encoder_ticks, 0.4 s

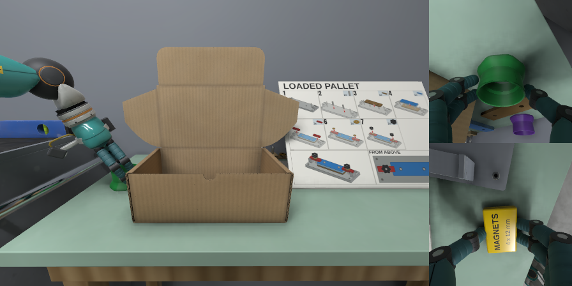R joints 93 85 -110 70 -64 64 -19, 465 -560 876, -1 1 -100, -97 -24 1, 39, tips 0 -27 145, 12 28 146, -12 28 146. L joints 71 62 -58 85 -93 62 78, 594 231 898, 29 -32 -90, 73 68 0, 61, tips 0 40 145, 12 -39 146, -12 -37 147. Torso joints 470. Base. Head 0 14. Camera 201 0 1071, 97 0 -25, 0 -100 0
3103,3020,795,2847,1322,2771,1837,39,0,-27,145,12,28,146,-12,28,146,2853,2756,1388,3016,993,2753,2937,61,0,40,145,12,-39,146,-12,-37,147,470,0,0,2048,2049,2211

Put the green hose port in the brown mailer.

3125,3035,800,2858,1313,2796,1843,24,0,1,133,12,4,138,-12,4,138,2856,2777,1396,3037,1003,2764,2942,46,0,9,136,12,-13,141,-12,-11,141,471,0,0,2048,2050,2211
